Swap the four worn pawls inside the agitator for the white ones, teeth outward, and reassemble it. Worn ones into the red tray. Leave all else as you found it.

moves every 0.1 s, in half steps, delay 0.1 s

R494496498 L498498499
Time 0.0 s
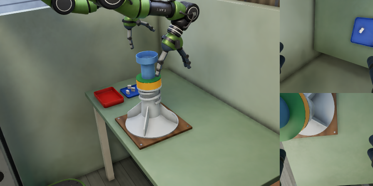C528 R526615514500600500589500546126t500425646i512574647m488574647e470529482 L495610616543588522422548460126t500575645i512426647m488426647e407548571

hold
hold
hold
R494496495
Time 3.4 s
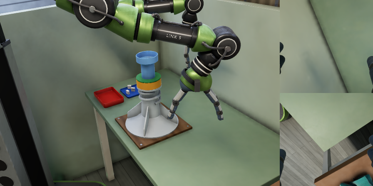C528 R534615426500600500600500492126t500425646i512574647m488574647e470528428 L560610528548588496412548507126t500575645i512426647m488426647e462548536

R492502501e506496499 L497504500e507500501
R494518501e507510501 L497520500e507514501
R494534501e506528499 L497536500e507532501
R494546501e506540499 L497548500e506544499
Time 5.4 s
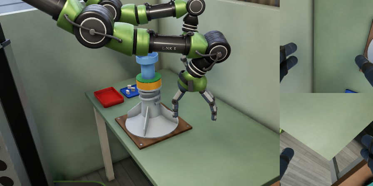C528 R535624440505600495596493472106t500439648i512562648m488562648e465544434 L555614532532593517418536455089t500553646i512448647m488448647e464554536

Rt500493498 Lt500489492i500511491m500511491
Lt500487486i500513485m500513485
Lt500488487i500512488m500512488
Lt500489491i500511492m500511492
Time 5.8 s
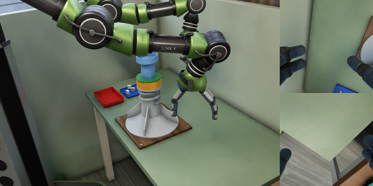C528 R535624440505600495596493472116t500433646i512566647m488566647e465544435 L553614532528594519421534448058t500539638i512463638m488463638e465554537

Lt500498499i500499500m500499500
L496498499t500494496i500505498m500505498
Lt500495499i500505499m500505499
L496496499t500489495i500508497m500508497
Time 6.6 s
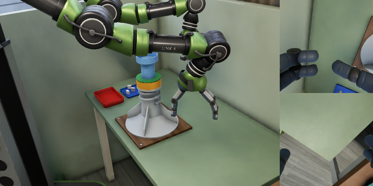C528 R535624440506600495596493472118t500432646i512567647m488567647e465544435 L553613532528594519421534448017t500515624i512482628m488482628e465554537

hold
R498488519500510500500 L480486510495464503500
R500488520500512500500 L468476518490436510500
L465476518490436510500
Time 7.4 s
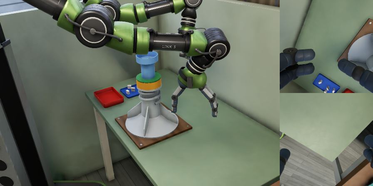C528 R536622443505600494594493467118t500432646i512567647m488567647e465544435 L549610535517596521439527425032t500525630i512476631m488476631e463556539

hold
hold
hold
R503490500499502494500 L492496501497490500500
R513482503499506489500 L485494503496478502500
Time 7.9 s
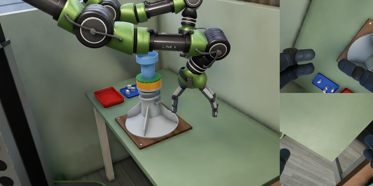C528 R536622443505600495594493467118t500432646i512567647m488567647e465544435 L549610535517596521440527425032t500525630i512476631m488476631e463556539

R529464508499516479500 L466486511493458502500
R542444518498526470500 L442476518491440505500
R543418539497544462500 L412466530486420504500
R534402563501556460500 L389454537483404505500
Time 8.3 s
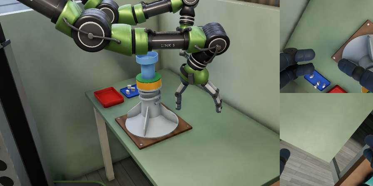C528 R540618444513599493591485461118t500432646i512567647m488567647e462547436 L545609536512597521454524414032t500525630i512476631m488476631e460559540

R512394588506566464500 L371448541479392504500
R487398607512566471500 L361444543479386501500
R463412618518562484500 L358444544478386498500
R445426625521556493500 L361446543478388495500
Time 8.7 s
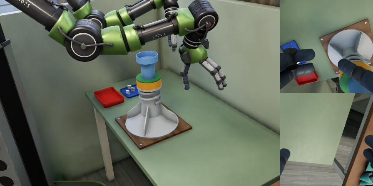C528 R545603455530595487569469435118t500432646i512567646m488567647e455555440 L527601542500599515505515401032t500525630i512476631m488476631e443570545

R434440626524548501500 L377452536481396495500
R425450627522540507500 L398460529485408493500
R417460625521532512500 L428472520489428494500
R412468624520526516500 L454482512494448495500
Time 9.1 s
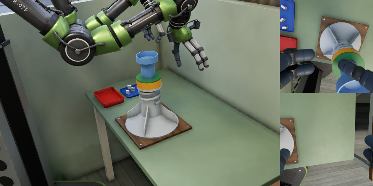C528 R536593475528595490547477415118t500432646i512567647m488567647e448560446 L507594548498600503559504419032t500525630i512476631m488476631e423578546

R408478623518520519500 L475490506495468496500
R405484621515514522500
R401490618513510523500
R397496615510506523500
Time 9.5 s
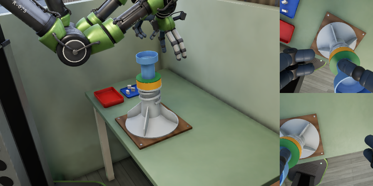C528 R522588495518598496538489408118t500432646i512567646m488567647e443563452 L502592549501600500576499435032t500525630i512476631m488476631e415580545

R399504606507502523500
R406508594505498522500
R426508571502496517500
R448508550500496513500
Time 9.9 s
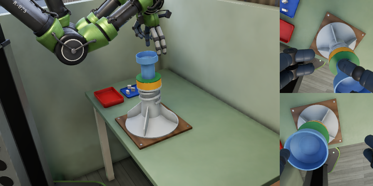C528 R506589512506600500536497407118t500432646i512567647m488567647e438564457 L502592549501600499576499435032t500525630i512476631m488476631e415580545

R468504528
hold
hold
hold
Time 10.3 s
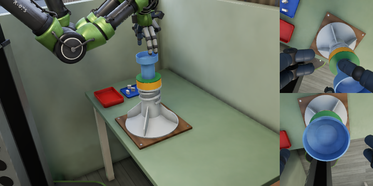C528 R499590519501600500538499408118t500432646i512567647m488567647e436564460 L502592549501600499576499435032t500525630i512476631m488476631e415580545

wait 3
R497498498
R497498495
hold
hold
R497498498
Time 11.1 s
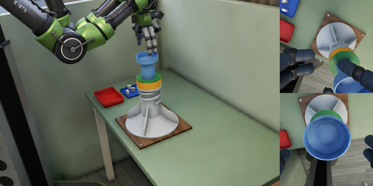C528 R499590519501600500538500408118t500432646i512567646m488567647e436564460 L502592549501600499576499435032t500525630i512476631m488476631e415580545

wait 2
R500514500t500504499i500495500m500495500
R503530500502502501500
R503546500t500504500i500495500m500495500
R501552498t500504501i500497501m500497501
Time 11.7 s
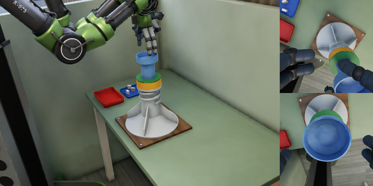C528 R499591519500600500538500407111t500435645i512563647m488563647e436564460 L502592549501600499576499435032t500525630i512476631m488476631e415580545

R500552500t500511502i500491501m500491501
R498546499t500501500i500499500m500499500
R498532499i500502499m500502499
hold
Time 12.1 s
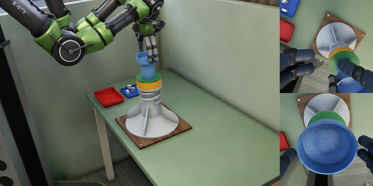C528 R500600519500600500537500407097t500443647i512557647m488557647e435565459 L502592549501600499576499435032t500525630i512476631m488476631e415580545

hold
Ri500501500m500501500
hold
hold
Rt500508500i500491500m500491500
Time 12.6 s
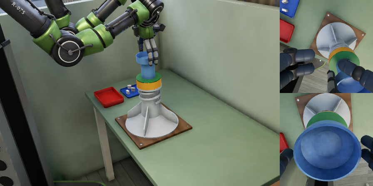C528 R500602519500600500537500407106t500438646i512561646m488561646e434566458 L502592549501600499576499435032t500525630i512476631m488476631e415580545

Rt500511500i500488500m500488500
Rt500511500i500488500m500488500
Ri500497500m500497500
Rt500508501i500493501m500493501
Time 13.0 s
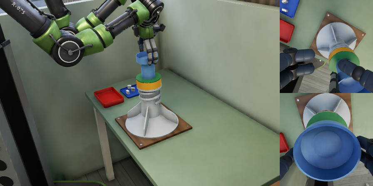C528 R500602519500600500537500407087t500448646i512552646m488552646e434566458 L502592549501600499576499435032t500525630i512476631m488476631e415580545

Rt500522499i500482500m500482500
Rt500535495i500471498m500471498
Rt500535494m500471497
R497492498t500537492i500468496m500468496
R497484498t500536493
R497472498
R497456498
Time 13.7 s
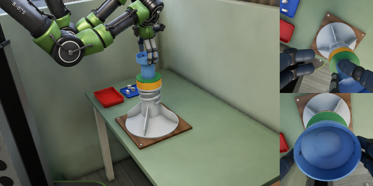C528 R500602519500600500537500407083t500451645i512550647m488551647e434566459 L502592550500600499576499435032t500525630i512476631m488476631e415580545

R497432498
R495422496 L495498496
R504422485500502500500
R515436461500508500500
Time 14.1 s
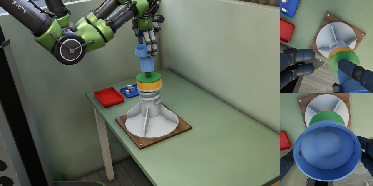C528 R499592519500600500537500407083t500451645i512550647m488551647e436564459 L501592549501600499576499435032t500525630i512476631m488476631e415580545

R529462428500520500500
R540490394500536500500
R546520373500550500500 L496500492502504501500
R547548366500564500500 L495504483502510501500
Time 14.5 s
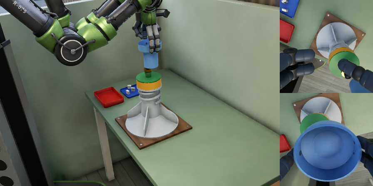C528 R505586508500600500526500403083t500451645i512550647m488551647e438564456 L502592549501600499576499435032t500525630i512476631m488476631e415580545

R546576373500574500500 L494514462500520500500
R542596383500580500500 L495526435500530500500
R539610393500582500500 L493542408500538500500
R535620400498582499500 L492558384500542500500
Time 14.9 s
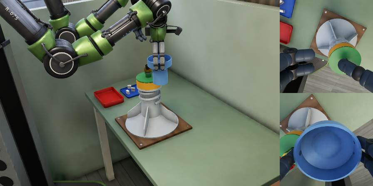C528 R512598489500600501487501401083t500451645i512550647m488551647e433569446 L501594543500600500569500427032t500525630i512476631m488476631e414580544

R533626406498580499500 L491566373500538500500
R532630411498578499500 L491568376500530500500
R534630412498576499500 L491562399500522500500
R534632412498574499500 L492556433
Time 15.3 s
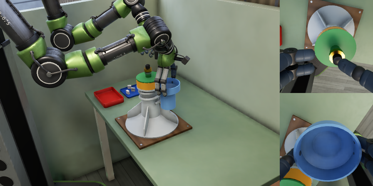C528 R518618474499600501447500415083t500451645i512550647m488551647e426574440 L501605524500600501553501415032t500525630i512476631m488476631e411580541

R534628412498570499500 L496548463
R533628409498566499500 L497542485
R536622403500562497500 L498532493
R539618399500556497500 L497520498
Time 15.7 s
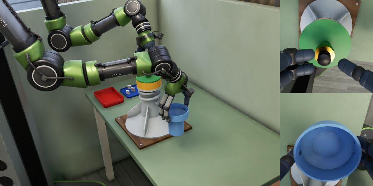C528 R524638461499600501419499441083t500451645i512550647m488551647e425574437 L500612518499600501550501413032t500525630i512476631m488476631e409581540

R540606394498548499500
R539592396498540499500
R533576409498530499500
R524562435498520499500
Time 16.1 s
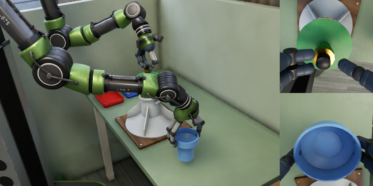C528 R530655444499600501407499464083t500451645i512550647m488551647e431572434 L500614518500600500550500413032t500525630i512476631m488476631e408581541

R513550461
R505542481
R501530493
R498518499
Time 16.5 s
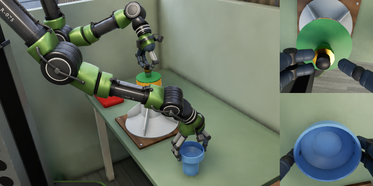C528 R533663438499600501405499470083t500451645i512550647m488551647e439568432 L500614518500600500550500413032t500525630i512476631m488476631e408581541

hold
hold
hold
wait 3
L500500500
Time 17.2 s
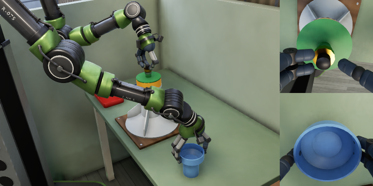C528 R533665438499600500405500470083t500451645i512550647m488551647e441566432 L500614518500600500550500413032t500525630i512476631m488476631e408581541

hold
hold
L499498502
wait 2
Rt500519499i500484500m500484500 Lt500495500i500505500m500505500
Rt500500501i500500501m500500501
Rt500499500i500501500m500501500 Lt500495500i500505500m500505500
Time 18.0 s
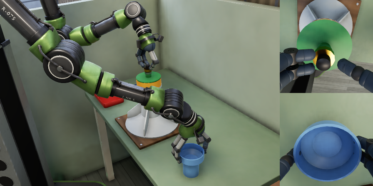C528 R533665438499600500405500470084t500450645i512551647m488551647e441566432 L500614518500600500550500413028t500523630i512478631m488478631e408581541

Rt500498500i500503500m500503500 Lt500495500i500505500m500505500
Rt500497500i500503500m500503500 Lt500495500i500505500m500505500
Rt500491500i500508500m500508500 Lt500495500i500505500m500505500
Ri500506500m500506500 Lt500495500i500501500m500505500
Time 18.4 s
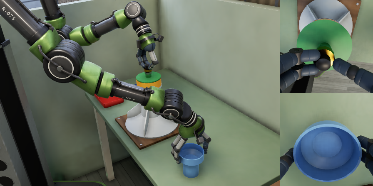C528 R533665438499600500405499470091t500446645i512554647m488554647e441566432 L500614518500600500550500413016t500517630i512483631m488484631e408581541

Rt500495500m500503500 Lt500497500m500501500
Lt500496497i500504498m500503498
Lt500490492i500509495m500508495
Lt500485488i500514492m500513492
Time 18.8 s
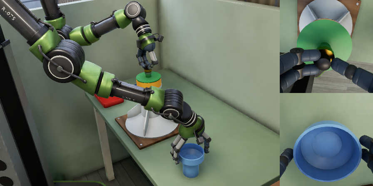C528 R533665438499600500405500470102t500440646i512559647m488559647e441566432 L500614518500600500550500413013t500514629i512484631m488485631e408581541

Lt500487490
R498492499 L498496499t500487491i500514493m500513493
R498484499 L498494499t500487492
R498468499 L498490499
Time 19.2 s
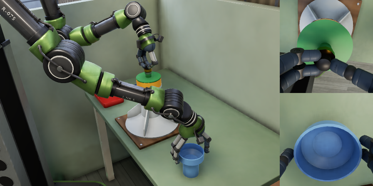C528 R533665438499600500405500470102t500440646i512559647m488559647e441566432 L500614518499600501550501413011t500512627i512484630m488486630e408581541

R497450500 L498488499
R497440500 L498484499
R496446499 L498482499
R496458499 L498480499
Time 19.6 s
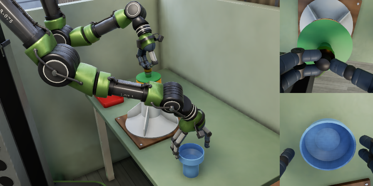C528 R533658438500600500405500470102t500440646i512559647m488559647e437569432 L500613518499600501550501413009t500511626i512485631m488486631e408581541

L498488499t500490495i500515492m500514492
L498492499
L499492502t500493498i500512494m500511494
L497492500t500494498i500510494m500510494
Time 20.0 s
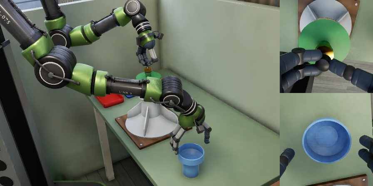C528 R533654438499600500405500470102t500440646i512559647m488559647e434570432 L500611518500600500550500413008t500511627i512486631m488486631e409581540

hold
hold
hold
hold
